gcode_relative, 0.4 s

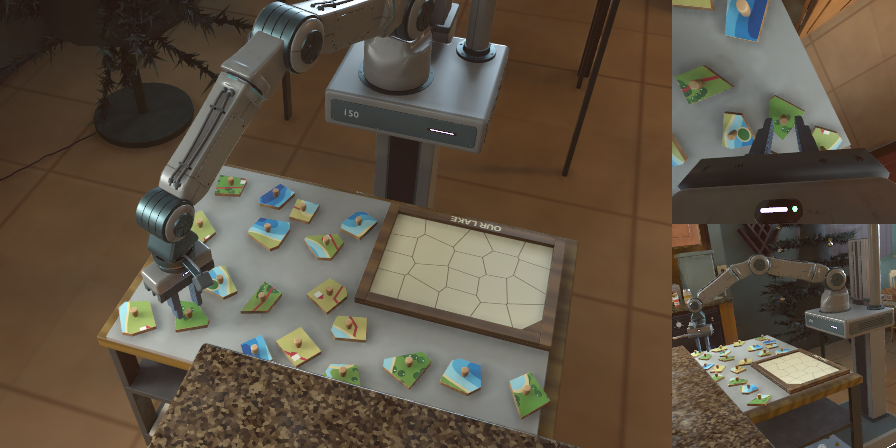R 717 -195 838, 0 0 -100, 90 -44 0, 30. Base. Camera 1380 305 1864, -66 -22 -72, -32 95 0

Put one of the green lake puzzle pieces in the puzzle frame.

G91 G1 X-1.5 Y-2.2 Z-13.8 A0.3 B0.6 C0.0 S30.2
